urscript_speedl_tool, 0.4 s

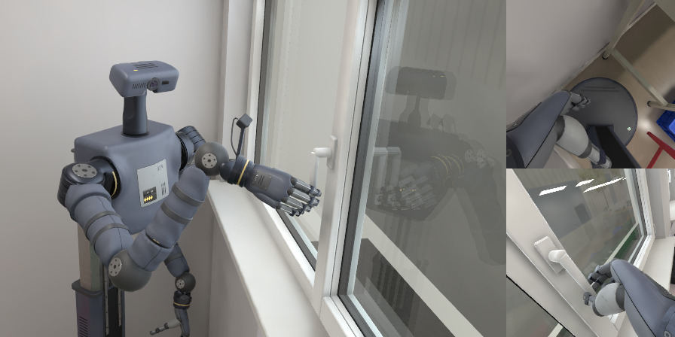R 150 467 1126, 78 45 44, 53 -9 -84, 11, tips 15 42 122, 21 69 126, 4 68 126, -13 62 121, -28 61 109. L -225 1274 1624, -69 66 -30, -72 -68 14, 96, tips 15 12 123, 21 -106 124, 4 -106 125, -13 -107 122, -28 -105 102. Camera 1964, 2 35 94, 100 -6 0

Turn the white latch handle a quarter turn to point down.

speedl(in_tool([-0.004, 0.001, -0.009, 0.09, 0.08, 0.21]), a=5) # right
rq_move(255) # right
set_thumb([0.000, 0.000, 0.000]) # right
set_index([0.000, 0.000, 0.000]) # right
set_middle([0.000, 0.000, 0.000]) # right
set_ring([0.002, 0.004, 0.002]) # right
set_little([0.000, 0.000, 0.000]) # right
speedl(in_tool([0.001, 0.000, 0.000, 0.00, 0.00, 0.00]), a=5) # left
rq_move(0) # left
set_thumb([0.000, 0.000, 0.000]) # left
set_index([0.000, 0.000, 0.000]) # left
set_middle([0.000, 0.000, 0.000]) # left
set_ring([0.000, 0.000, 0.000]) # left
set_little([0.000, 0.000, 0.000]) # left
